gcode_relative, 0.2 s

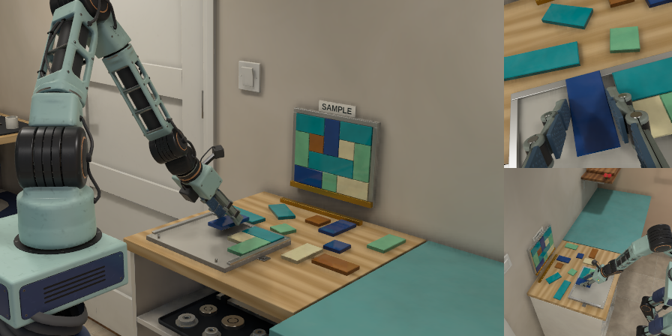R 577 111 59, 67 -1 -74, -2 -100 0, 48. Base. Camera -573 -982 640, 72 63 -28, 66 -75 2

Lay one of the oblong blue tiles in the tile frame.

G91 G1 X-0.4 Y0.9 Z-11.2 A0.0 B0.0 C0.0 S38.5
